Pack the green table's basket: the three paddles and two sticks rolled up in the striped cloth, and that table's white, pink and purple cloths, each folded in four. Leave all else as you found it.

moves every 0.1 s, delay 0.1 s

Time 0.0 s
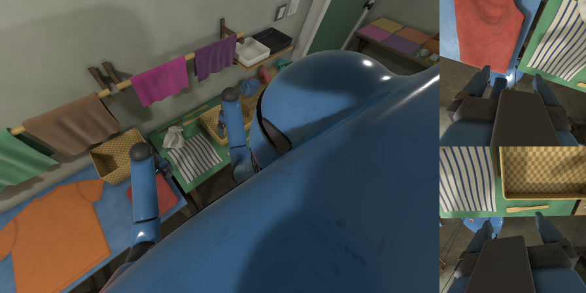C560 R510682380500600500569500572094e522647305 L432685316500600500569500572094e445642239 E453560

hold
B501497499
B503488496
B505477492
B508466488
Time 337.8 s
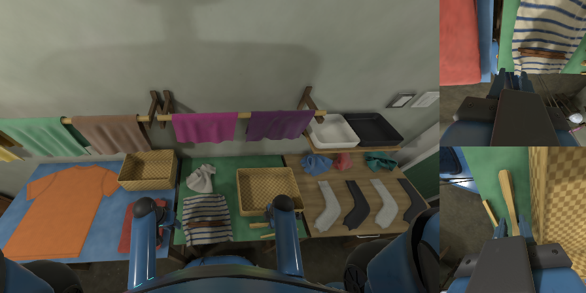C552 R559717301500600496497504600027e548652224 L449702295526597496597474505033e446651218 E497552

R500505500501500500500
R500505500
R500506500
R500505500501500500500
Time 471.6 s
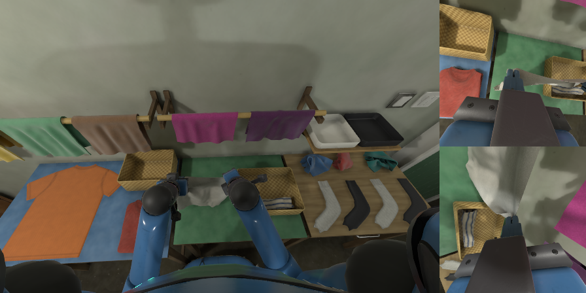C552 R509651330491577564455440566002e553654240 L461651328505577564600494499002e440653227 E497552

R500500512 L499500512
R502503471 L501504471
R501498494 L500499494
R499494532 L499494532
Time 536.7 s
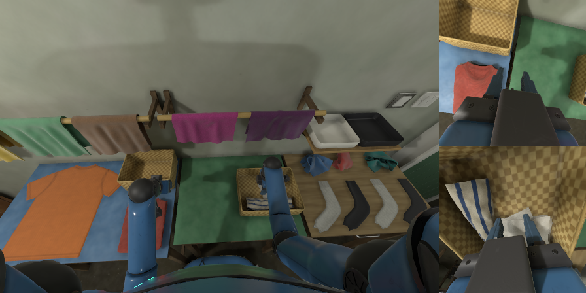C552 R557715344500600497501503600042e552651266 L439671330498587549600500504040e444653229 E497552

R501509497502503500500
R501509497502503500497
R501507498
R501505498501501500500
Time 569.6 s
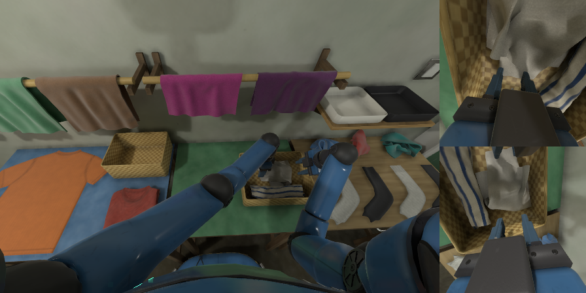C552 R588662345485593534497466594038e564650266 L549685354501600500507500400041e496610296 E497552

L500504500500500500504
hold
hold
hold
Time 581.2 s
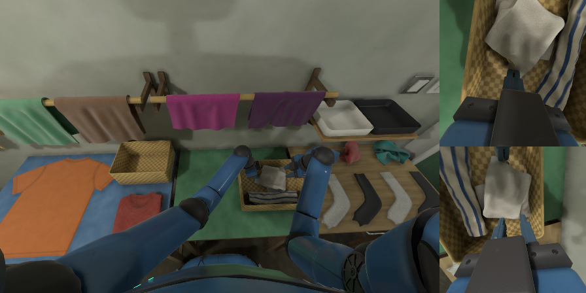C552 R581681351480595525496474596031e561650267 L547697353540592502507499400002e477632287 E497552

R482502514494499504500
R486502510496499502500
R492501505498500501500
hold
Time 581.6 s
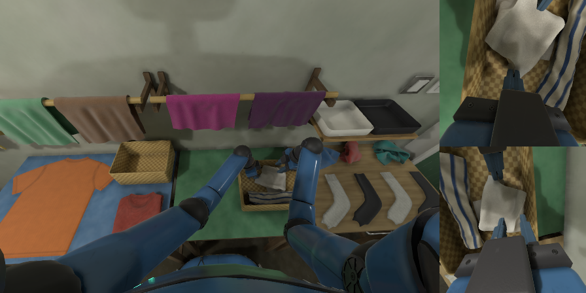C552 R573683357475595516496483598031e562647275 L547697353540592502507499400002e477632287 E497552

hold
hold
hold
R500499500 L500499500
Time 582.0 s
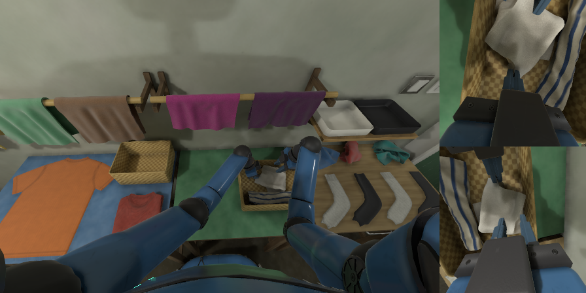C552 R572683358474595515496483598031e562647276 L547697353540592502507499400002e477632287 E497552

R500495500e500495500 L500495500e500496500
R500488500e500488500 L500488500e500488500
R500481500e500482500 L500481499e500482499
R500476499e500479500 L500476499e499481499
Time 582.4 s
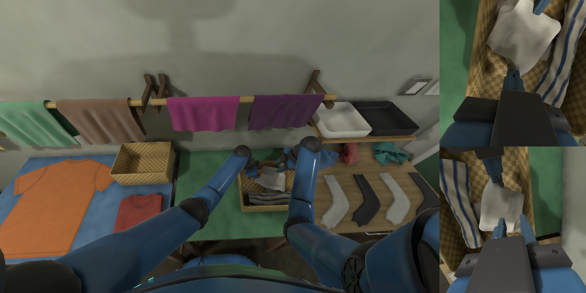C552 R572683358474595515496483598031e562648275 L547697353540592502507499400002e477633287 E497552

R500474499e500479501 L499475499e499481499
R500478500e500480500 L499478500e500480500
R500480500e500480500 L500480500e500480500
R500480500e500480500 L500480500e500480500
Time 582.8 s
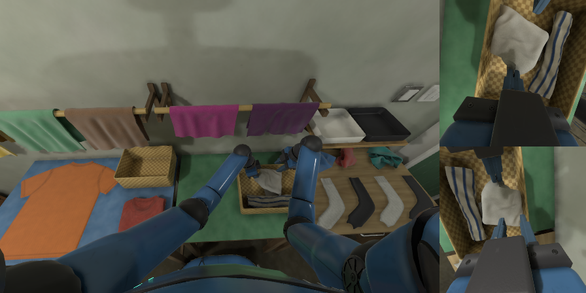C552 R572681358474595516496483598031e562648276 L547695353540592502507499400002e477633287 E497552

R500479500e500480500 L500479500e500480500
R500481500e500480499 L500481500e500480500
R500483500e500480499 L500483500e500480500
R500488499e500482498 L500488499e501481500
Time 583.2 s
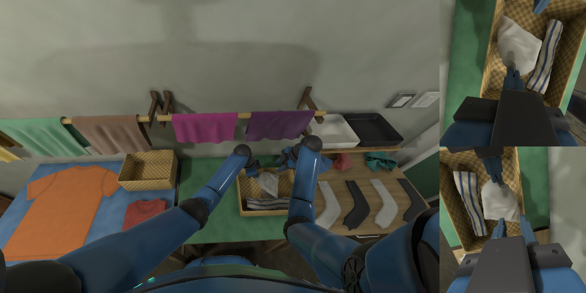C552 R572681358474595516496483598031e562648276 L547696353540592502507499400002e477633287 E497552

hold
R500499500 L500499500
hold
hold
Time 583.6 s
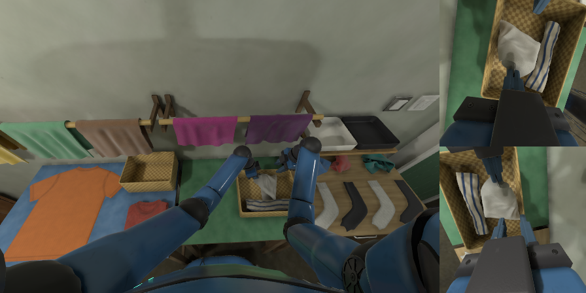C552 R572683358474595515496483598031e562647276 L547697353540592502507499400002e477632287 E497552

L500499500
hold
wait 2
R501499499501500501500 L499491499502500500500
R502499498502500502500 L498483498505499501500
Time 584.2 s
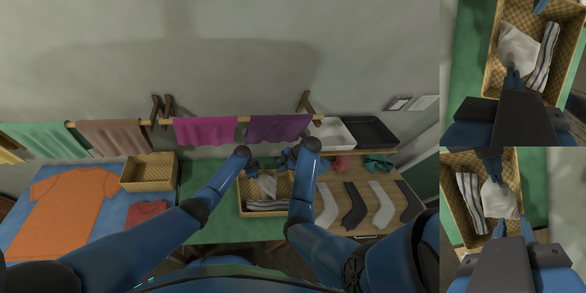C552 R572683358474595516496483598031e562647276 L547697353540592502507499400002e477632287 E497552

R503498497502500502500 L497478497506499501500
R503497497503499502504 L497474496507499501500
R504497497503499502500 L497471496507499501500
R504497496503500502506 L496471496508499501500
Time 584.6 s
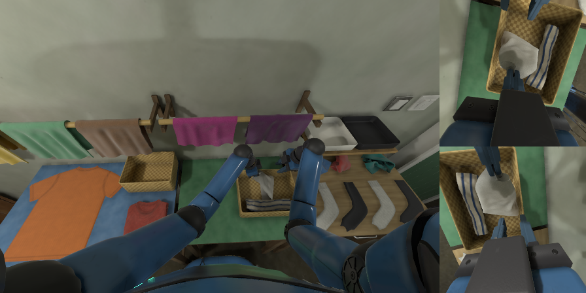C552 R573682357471594519496479598031e563647274 L545688352539591511509508401002e475637281 E497552

R503497496503500503500 L496470497508499501500
R503498496503499503500 L496469496508499501500
R503498496503499503500 L495471496508498501500
R502498495503499503505 L494472495509498501500
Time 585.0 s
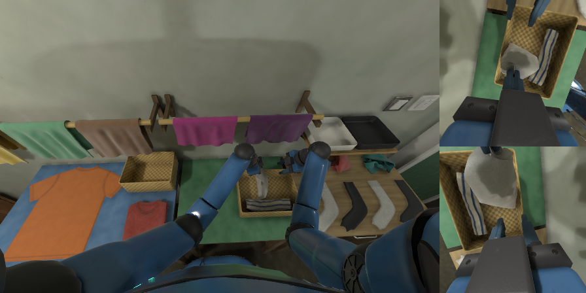C552 R575681355467592523496475597037e563648271 L544674350538590523510521403002e473640276 E497552

R500498494503499503500 L491472495509498501500
R499498494503499504500 L489472495508498501500
R498498493502499504500 L485473494508498501500
R496498491502499504504 L482472494509498502500
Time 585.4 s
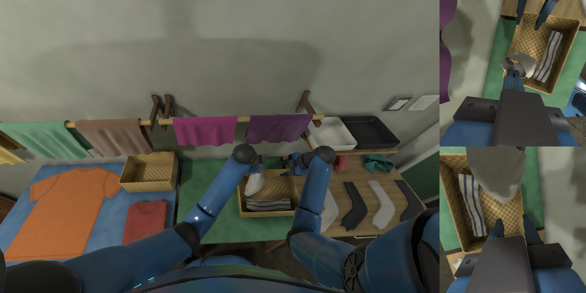C552 R575681353462589527497470595042e563649268 L540662348536586536513533407002e471643272 E497552

R495498490503499504500 L478472493510497502500
R494498490503498505500 L476473493510497501500
R494498489502498505500 L474475492509497501500
R493499489502498505503 L473478493508497501500
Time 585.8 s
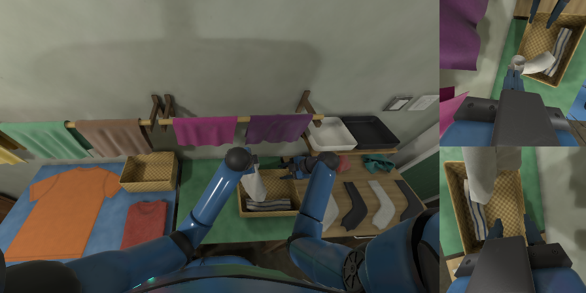C552 R573680349456585529497466594046e562651264 L530649345533581549516547413002e467646266 E497552

R492500490502498505500 L473483494507497501500
R492499491502499504500 L473487494506497501500
R489500490502499504500 L472491494504496501500
R486500489502498505503 L469494493504496501500
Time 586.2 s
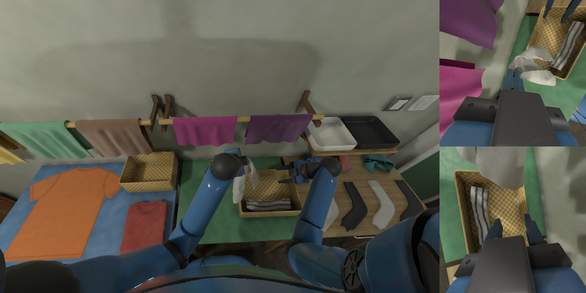C552 R570680345450581531497463593049e561652259 L520642343530575558519555419002e462649261 E497552

R482499488502498505500 L466495493504496501500
R478499488502498505500 L464495493503496501500
R475500488502497505500 L462496493503496501500
R475500488502497505500 L463497493503496501500
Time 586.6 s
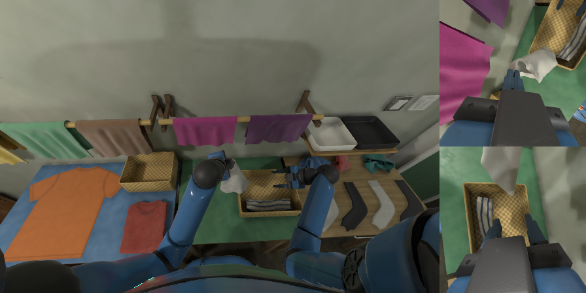C552 R562679339443575532497459591052e557653253 L503639339525572565523561424002e455652255 E497552

R476499489502498505500 L466497494502496501500
R478500490501498505503 L469497495502496501500
R482500492 L475498495502497501500
R487500495501499502500 L482498496501497501500
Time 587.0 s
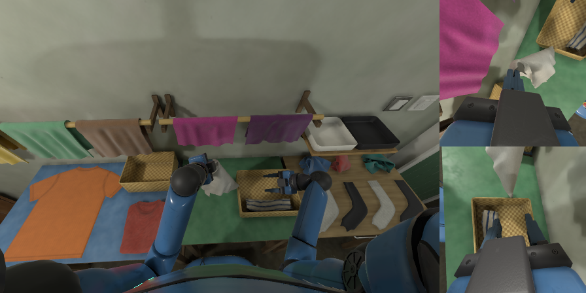C552 R551680335436570531497457590052e553654247 L488637337520570569526564428002e448653248 E497552

R493500497501499502500 L490499498
hold
L500500501501500500500
hold
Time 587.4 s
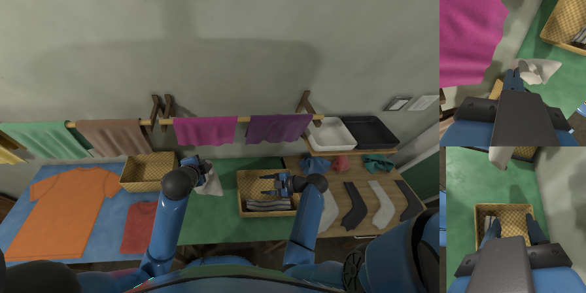C552 R548680333434569531497456590055e552654244 L483637336518569570528564429002e447653245 E497552

hold
hold
hold
hold
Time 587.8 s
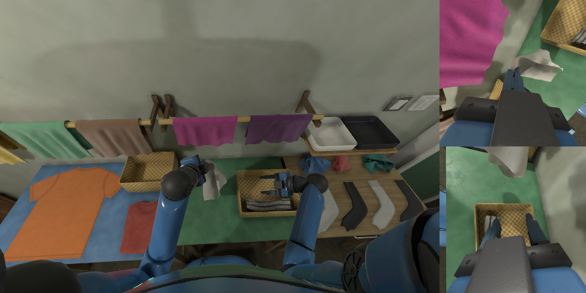C552 R548680333434568531497456590055e552654244 L482637336518569570528565429002e446653245 E497552

hold
hold
hold
hold
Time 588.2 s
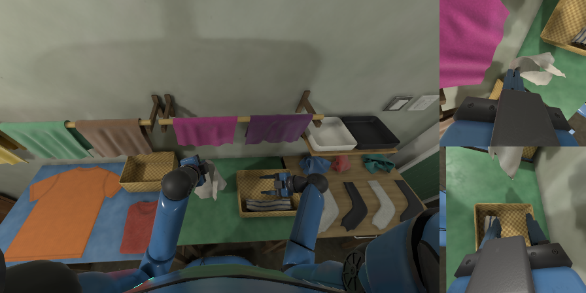C552 R548680333434568531497456590055e552654244 L482637336518569570528565429002e446653245 E497552

hold
hold
hold
hold
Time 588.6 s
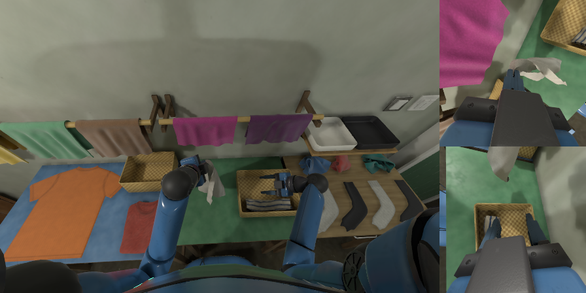C552 R548680333434568531497456590055e552654244 L482637336518569570528565429002e446653245 E497552

hold
hold
hold
hold
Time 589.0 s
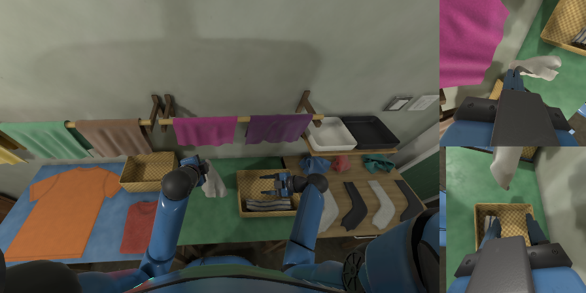C552 R548680333434568531497456590055e552654244 L482637336518569570528565429002e446653245 E497552

hold
hold
hold
hold
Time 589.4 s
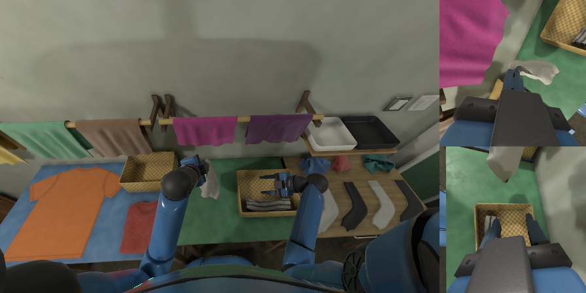C552 R548680333434568531497456590055e552654244 L482637336518569570528565429002e446653245 E497552

hold
hold
hold
hold
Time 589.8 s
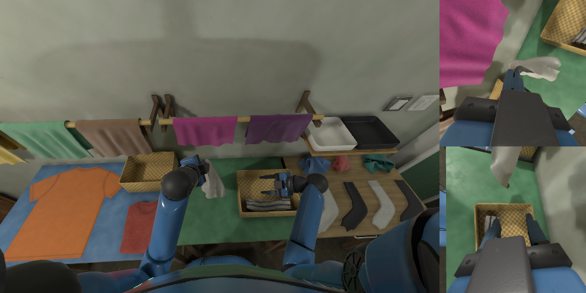C552 R548680333434568531497456590055e552654244 L482637336518569570528565429002e446653245 E497552

hold
hold
hold
hold
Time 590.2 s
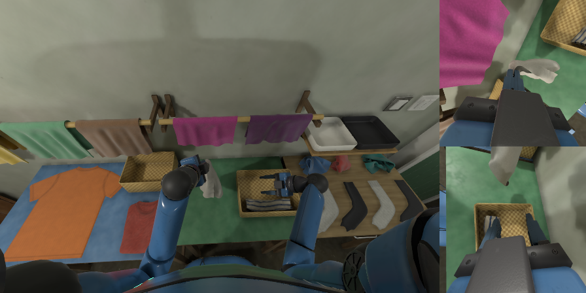C552 R548680333434568531497456590055e552654244 L482637336518569570528565429002e446653245 E497552

hold
hold
hold
hold
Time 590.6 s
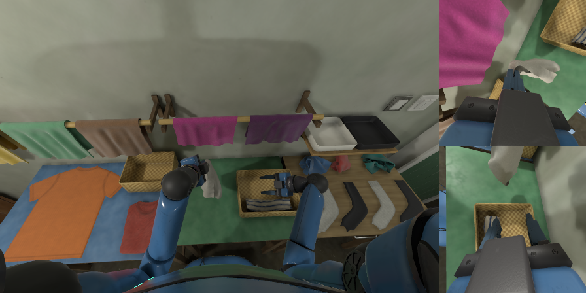C552 R548680333434568531497456590055e552654244 L482637336518569570528565429002e446653245 E497552

hold
hold
hold
hold
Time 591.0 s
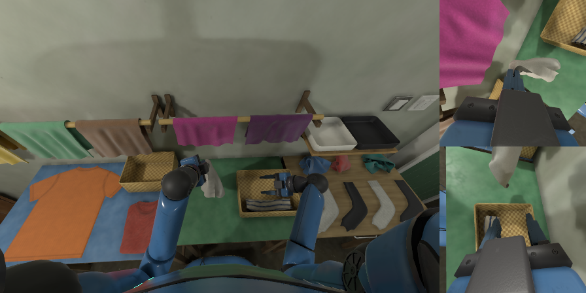C552 R548680333434568531497456590055e552654244 L482637336518569570528565429002e446653245 E497552

hold
hold
hold
hold
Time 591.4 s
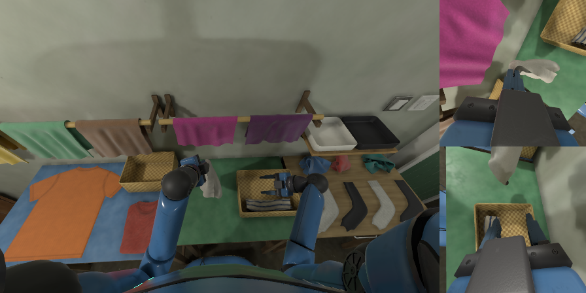C552 R548680333434568531497456590055e552654244 L482637336518569570528565429002e446653245 E497552

hold
hold
hold
hold
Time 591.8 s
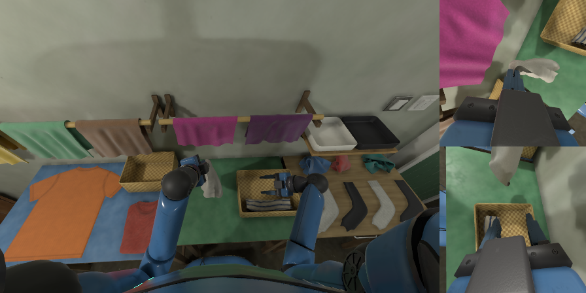C552 R548680333434568531497456590055e552654244 L482637336518569570528565429002e446653245 E497552

hold
hold
hold
hold
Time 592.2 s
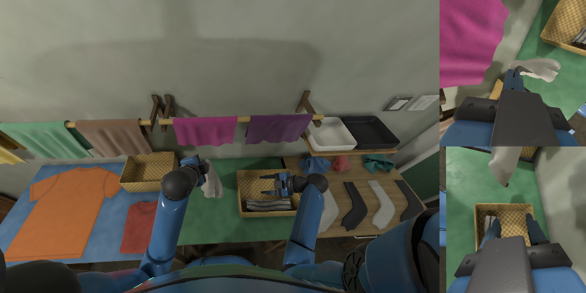C552 R548680333434568531497456590055e552654244 L482637336518569570528565429002e446653245 E497552

hold
hold
hold
hold
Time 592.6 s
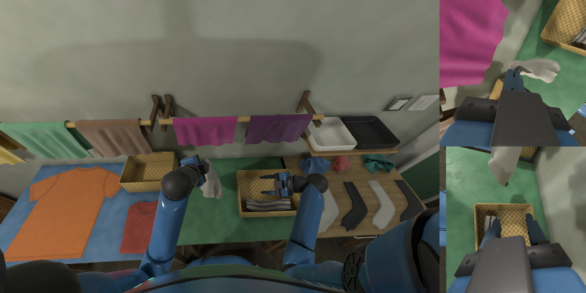C552 R548680333434568531497456590055e552654244 L482637336518569570528565429002e446653245 E497552

hold
hold
hold
hold
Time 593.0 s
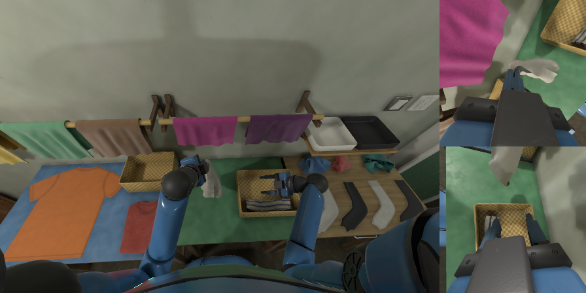C552 R548680333434568531497456590055e552654244 L482637336518569570528565429002e446653245 E497552

hold
hold
hold
hold
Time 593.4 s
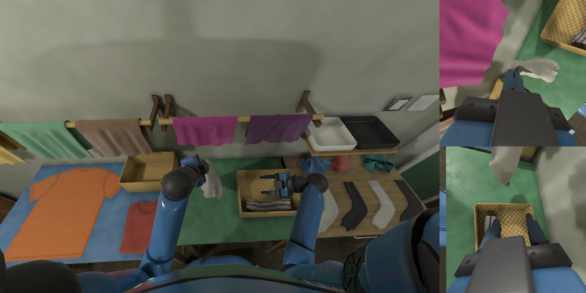C552 R548680333434568531497456590055e552654244 L482637336518569570528565429002e446653245 E497552

hold
hold
hold
R499500499500500500497
R493501498498501503497
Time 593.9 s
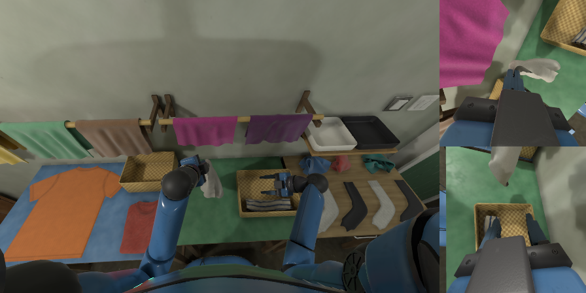C552 R548680333434568531497456590055e552654244 L482637336518569570528565429002e446653245 E497552

R487502496497502507500
R483502495496502509500
R479503494495502510495
R477503493494502512500
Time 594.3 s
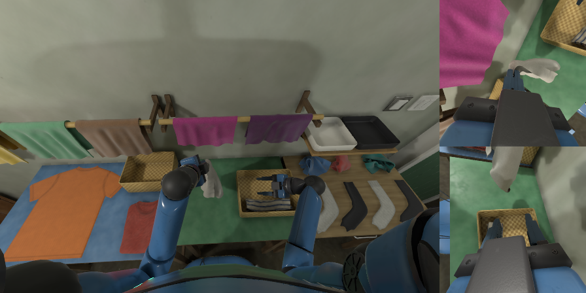C552 R543680332429564530503460591052e551654242 L482637336518569570528565429002e446653245 E497552

R475503493493501513497
R474504492492501513500
R473504492492501513500
R473504492492500513500
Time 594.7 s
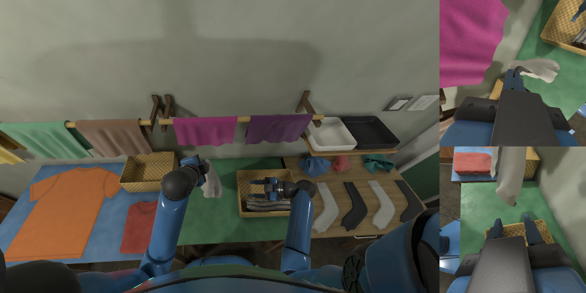C552 R531682329419552526511471595047e550654240 L482637336518569570528565429002e446653245 E497552

R473503492491500513496
R475503493492499512500
R476504493492499511500
R478503494492499509500
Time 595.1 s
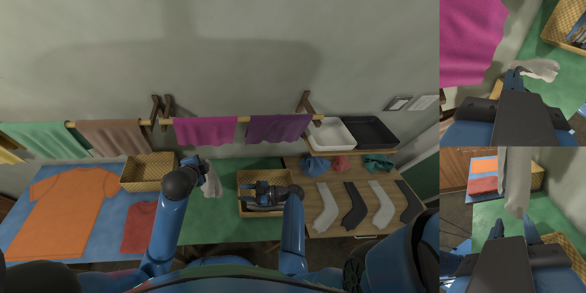C552 R521684326411540521516484598043e549654238 L482637336518569570528565429002e446653245 E497552

R481502494494499508497
R485502495495499507500
R489502496496499505500
R495500498498499502500
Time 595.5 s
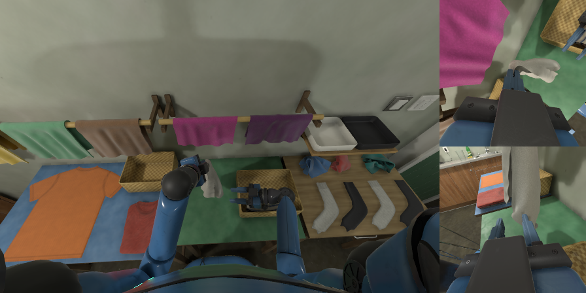C552 R511685323405528515515498599040e550654238 L482637336518569570528565429002e446653245 E497552

R499500500
hold
hold
R497501498500500500497
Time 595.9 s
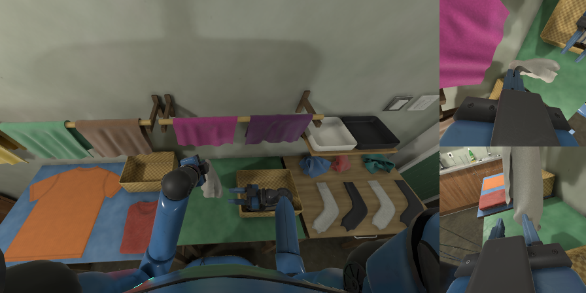C552 R509685323404526514514500599040e550654238 L482637336518569570528565429002e446653245 E497552

R494502496
R493502495
R492502495
R491503495500500500495
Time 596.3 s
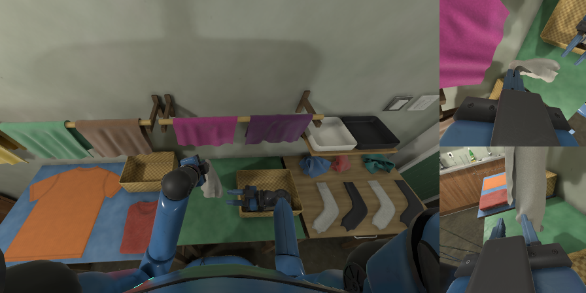C552 R507686321404526513514500599037e550654237 L482637336518569570528565429002e446653245 E497552

R490503495500500501493
R490503496
R490503497
R489503498
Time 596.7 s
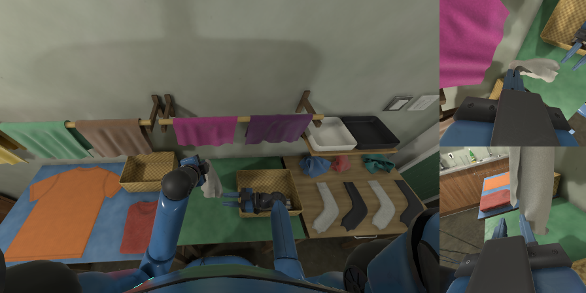C552 R502688320404526513514500599030e550653235 L482637336518569570528565429002e446653245 E497552

R489503499
R488503501
R488502501
R488501502
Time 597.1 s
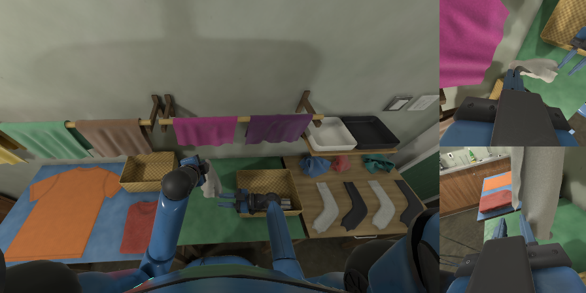C552 R497689320404525513514500599030e551653235 L482637336518569570528565429002e446653245 E497552

R488501502
R488500501
R488498501
R487496502
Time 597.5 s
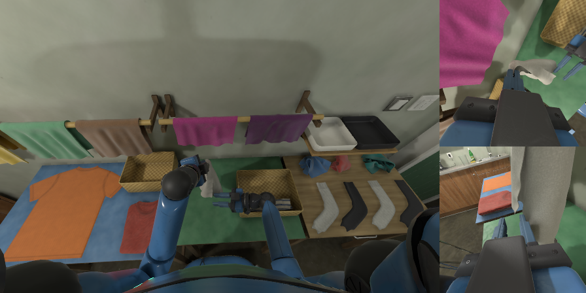C552 R491690320404525513514500599030e551653235 L482637336518569570528565429002e446653245 E497552

R487496502
R490496502
R492496501
R496498501
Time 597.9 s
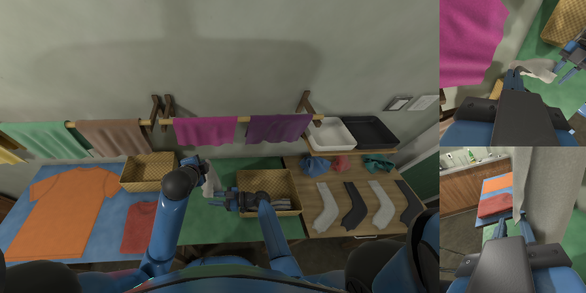C552 R487688321404525513514500599030e552653236 L482637336518569570528565429002e446653245 E497552

hold
hold
hold
hold
